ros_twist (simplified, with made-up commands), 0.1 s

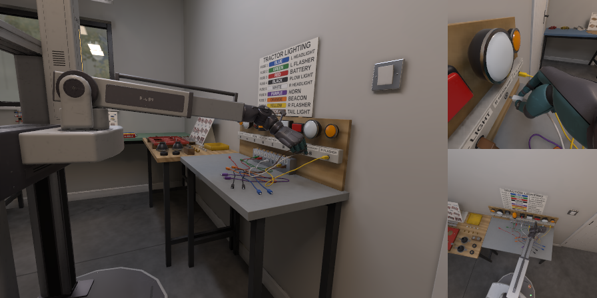R 869 -35 912, 62 12 -78, 20 -98 0, 0, tips 14 39 122, 16 60 122, 7 32 70, -8 28 64, -17 31 56. Base. Camera 334 -853 1074, 23 96 -17, 97 -23 2

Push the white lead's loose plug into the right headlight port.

twist: {linear: {x: 0.000, y: 0.000, z: 0.000}, angular: {x: 0.00, y: 0.00, z: 0.00}}
gripper: {position: 0.000}
thumb: {thumb_x: 0.001, thumb_y: -0.021, thumb_z: 0.010}
index: {index_x: 0.001, index_y: 0.019, index_z: 0.010}
middle: {middle_x: 0.000, middle_y: 0.000, middle_z: 0.000}
ring: {ring_x: 0.001, ring_y: 0.010, ring_z: 0.002}
little: {little_x: 0.000, little_y: 0.000, little_z: 0.000}
cmd_vel: {linear: {x: 0.000, y: 0.000}, angular: {z: 0.00}}
